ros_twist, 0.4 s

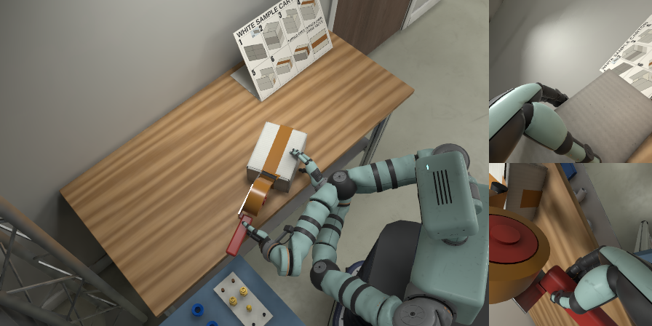R 609 85 139, 96 -27 7, 0 -25 -97, 15, tips 17 23 105, 18 52 106, 3 50 105. L 537 -233 65, 81 -38 -46, -41 19 -89, 78, tips 13 6 105, 18 -85 105, 3 -85 105. Base. Camera 387 535 1419, 21 -45 -87, -93 -36 -4

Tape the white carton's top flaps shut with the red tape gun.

right_twist: {linear: {x: -0.002, y: -0.003, z: -0.034}, angular: {x: -0.01, y: 0.00, z: 0.00}}
right_gripper: {position: 0.000}
right_thumb: {thumb_x: 0.000, thumb_y: 0.000, thumb_z: 0.000}
right_index: {index_x: 0.000, index_y: 0.000, index_z: 0.000}
right_middle: {middle_x: 0.000, middle_y: 0.000, middle_z: 0.000}
left_twist: {linear: {x: 0.000, y: 0.000, z: 0.000}, angular: {x: 0.00, y: 0.00, z: 0.00}}
left_gripper: {position: 0.063}
left_thumb: {thumb_x: 0.000, thumb_y: 0.000, thumb_z: 0.000}
left_index: {index_x: 0.000, index_y: 0.000, index_z: 0.000}
left_middle: {middle_x: 0.000, middle_y: 0.004, middle_z: 0.000}
cmd_vel: {linear: {x: 0.000, y: 0.000}, angular: {z: 0.000}}
